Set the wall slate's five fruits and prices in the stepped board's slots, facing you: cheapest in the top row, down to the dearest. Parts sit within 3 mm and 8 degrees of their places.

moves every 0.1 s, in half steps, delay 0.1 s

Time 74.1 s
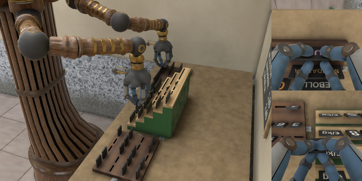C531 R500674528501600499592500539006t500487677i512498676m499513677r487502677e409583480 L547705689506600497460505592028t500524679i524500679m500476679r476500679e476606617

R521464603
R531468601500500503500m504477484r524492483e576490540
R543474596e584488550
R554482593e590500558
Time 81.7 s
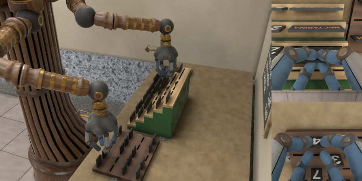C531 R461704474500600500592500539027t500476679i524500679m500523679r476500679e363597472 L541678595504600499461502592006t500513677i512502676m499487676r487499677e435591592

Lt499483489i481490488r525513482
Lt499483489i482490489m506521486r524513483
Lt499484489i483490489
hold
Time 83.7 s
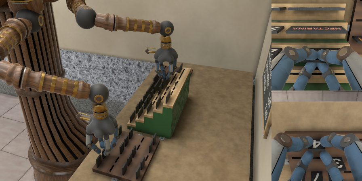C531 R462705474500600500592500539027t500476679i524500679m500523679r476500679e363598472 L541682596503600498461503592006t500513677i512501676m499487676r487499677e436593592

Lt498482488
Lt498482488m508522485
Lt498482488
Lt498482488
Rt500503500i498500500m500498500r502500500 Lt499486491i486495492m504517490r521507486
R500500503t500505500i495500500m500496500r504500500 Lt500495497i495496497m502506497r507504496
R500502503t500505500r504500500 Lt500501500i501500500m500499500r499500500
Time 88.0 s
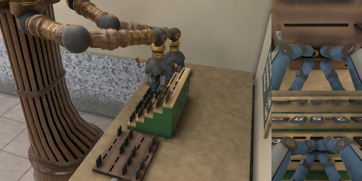C531 R525678556499600499592501539006t500488677i512499676m499513676r487501676e440588499 L561705642506600498461505592027t500524678i523500679m500477679r476500678e463606606

Rt499516490
Rt499516490m506479486
hold
R499502502501502498500t499516490i481508488r521488486
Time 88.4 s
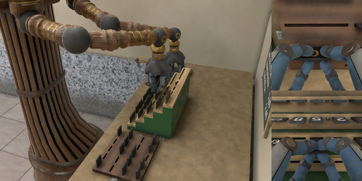C531 R525678556500600499592501539006t500488677i512499676m499513676r487501676e440588499 L561705642506600498461505592027t500524678i523500679m500477679r476500678e463606606

R498506499504504498500
R497508500
R499510502
R497510503t499515490i482509488m506480487r521487486
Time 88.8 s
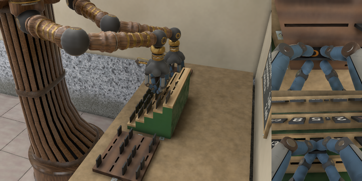C531 R525680555500600502593499537006t500487677i512499676m499513676r487501676e439590498 L561705642506600498461505592027t500524678i523500679m500477679r476500678e463606606

R497510503
R497508503
R497508503
Rt499516490m507480487
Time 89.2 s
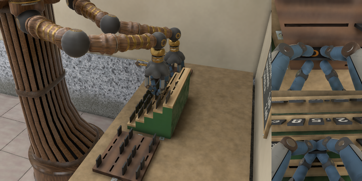C531 R525682555500600501593499537006t500487677i512499676m499513676r486501676e439591498 L561705642506600498461505592027t500524678i523500679m500477679r476500678e463606606

R500500503
R500500503t499516489i481510488r521486485
Rt499516489
Rt499512492i486507491m504484490r517494489
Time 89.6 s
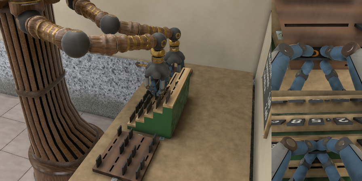C531 R525683555500600501593499537006t500487677i512499676m499513676r486501676e439592498 L561705642506600498461505592027t500524678i523500679m500477679r476500678e463606606

Rt500504498i495503497m502494497r506496497
R497498503t500499500i501500500m500501500r499500500
Rt500499500i501500500m500501500r499500500
R499498502t500498500i502501500m501502500r498499500
Rt500498500i503501500m501502500r498499500
Rt500494500i506501500m501506500r495499500
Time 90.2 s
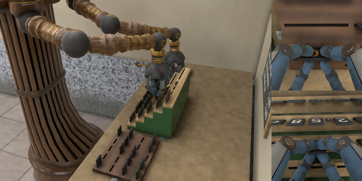C531 R525683555500600501593499537012t500484677i515498677m498516677r484502677e439592498 L561705642506600498461505592027t500524678i523500679m500477679r476500678e463606606

R497496503t500492501i509502501m502508501r492498501
R497494503t500493501i507501502m502508502
R500484503i505501502r496499501
R499472502m500505502r499500501
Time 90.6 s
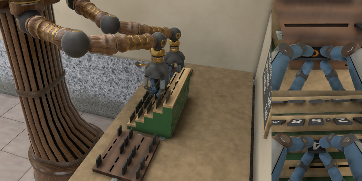C531 R525681555500600501593499537027t500476678i523500678m500523678r477500678e439591498 L561705642506600498461505592027t500524678i523500679m500477679r476500678e463606606

R496462499r500500501e502480501
R491458492t500500501m500500501e491474495
R477470472m500499500
R460488449
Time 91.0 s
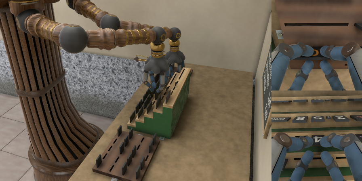C531 R522674552500600501593499537029t500476679i523500678m500525679r476500679e435586496 L561706642506600498461505592027t500524678i523500679m500477679r476500678e463607606

R447496430e442496457
R438504419497500500500e433496455
R435508414494500500500e429498457
R435512414494500500500e432502462
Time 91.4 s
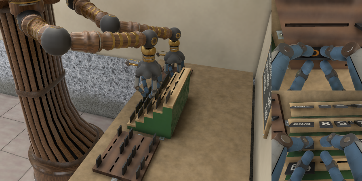C531 R510675535501600499593499537029t500476679i523500678m500524679r476500679e419584486 L561705642506600498461505592027t500524678i523500679m500477679r476500678e463606606

R436512415493500502500e430498465
R435512416493500502500e433496470
R436514415492500501500e435496475
R436516415492498501500e435498477
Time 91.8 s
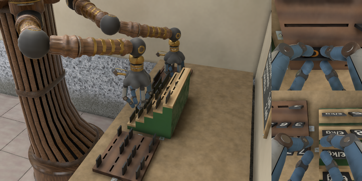C531 R496678516501600495593501537029t500476679i523500678m500524679r476500679e402583478 L561705642506600498461505592027t500524678i523500679m500477679r476500678e463606606

R436518418492498501500e433502479
R435520416492500501500e434504482
R436520415492500501500e434502485
R438522416492500501500e434500487 L497500503
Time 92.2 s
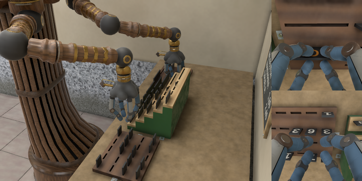C531 R482683497501599489592504538029t500476679i523500678m500524679r476500679e386583474 L561705642506600498461505592027t500524678i523500679m500477679r476500678e463606606

R438524416492500501500e437504490
R436526418493500499500e440508493
R438528419494500500500
R438532419
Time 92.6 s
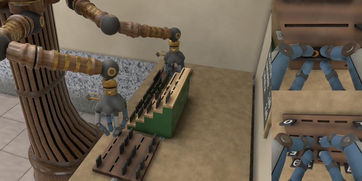C531 R468689478501599484592505538029t500476679i523500678m500524679r476500679e371583472 L561705642506600498461505592027t500524678i523500679m500477679r476500678e463606606

R442538423497500500500
R450542432e459522498
R464544456
R482544479
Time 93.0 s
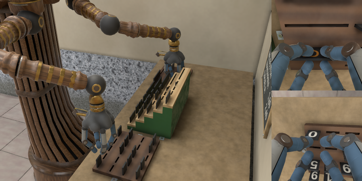C531 R458699463501599484592506538029t500476679i523500678m500524679r476500679e361588472 L561705642506600498461505592027t500524678i523500679m500477679r476500678e463606606

R492538493
R497526500
R499512504
hold
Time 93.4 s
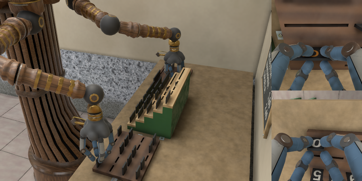C531 R457706462500599483592506538029t500476679i523500678m500524679r476500679e361593472 L561705642506600498461505592027t500524678i523500679m500477679r476500678e463606606

hold
hold
R499500502t500506500i496500501m500495500r505500500
R499502502
R499502502t500506500i495500500m500495500r505500500
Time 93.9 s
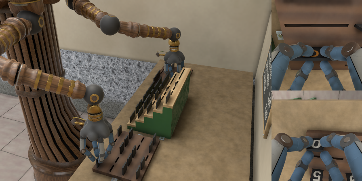C531 R457706462500599483592506538024t500479679i522500679m500523679r478500679e361593472 L561705642506600498461505592027t500524678i523500679m500477679r476500678e463606606

R499500502t500505500i494500500m500495500r505500500
R499500502m500495500r505500500
Rt500507496i490500495m500491495r509500495
Rt500512493i483500490m500483490r517500490
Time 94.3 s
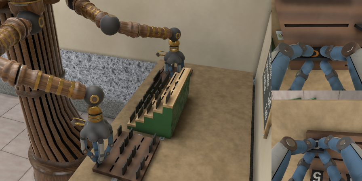C531 R457706462500599483592506538013t500484680i517500680m500517679r483500679e361593472 L561705642506600498461505592027t500524678i523500679m500477679r476500678e463606606

Rm500485490
R500496503t500508495i489502493m501489493r512498492
R500492503t500510494i488502492m502487492r514496491
R497480503i488503492
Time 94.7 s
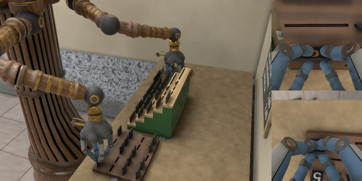C531 R457706462500599483592506538008t500487677i513499677m499514677r486502677e361593472 L561705642506600498461505592027t500524678i523500679m500477679r476500678e463606606

R497468503t500511493i485503491m502484491r516496490e500480500
R499452504t500513493i484503490m502483490r518495489e504470501
R502440507t500513492i483503489m502482489r519495488e499466502
R511442518e511472502
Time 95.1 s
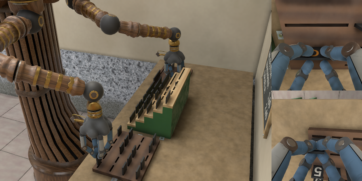C531 R457699462501599483592506538007t500487677i513499676m499514676r486502677e360587472 L561705642506600498461505592027t500524678i523500679m500477679r476500678e463607606

R525446532i483504490r519494489
R539454558i484504490m503483490r518494489
R552452572
R559454581e571480504
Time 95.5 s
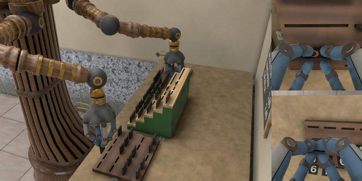C531 R464688471501599483592506538007t500487677i512499676m499514676r487502677e367582473 L561705642506600498461505592027t500524678i523500679m500477679r476500678e463607606

R559456584t500512493i485504491m503484490r517493489e577482506
R561458585e581484510
R560462587502500501500
R561462585i486505492m504485491r517492490
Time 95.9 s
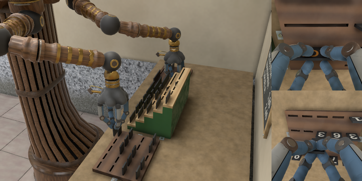C531 R477679489500599483592506538007t500487677i513499677m499514676r486502677e383577474 L561705642506600498461505592027t500524678i523500679m500477679r476500678e463606606

R561464585502500501500e591496521
R562466587t500511493r516491490e594492526
R562468587502502501500i486506492m504486492e591494529
R562470587i487506492e594500535
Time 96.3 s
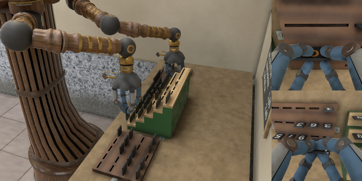C531 R491671507499599483592507538007t500487677i513499677m499514677r486502677e402574479 L561705642506600498461505592027t500524678i523500679m500477679r476500678e463606606

R563472589e593500539
R563476589500500500500e592502543
R563480589e591504548
R564488588t499512493r516490490e588508551
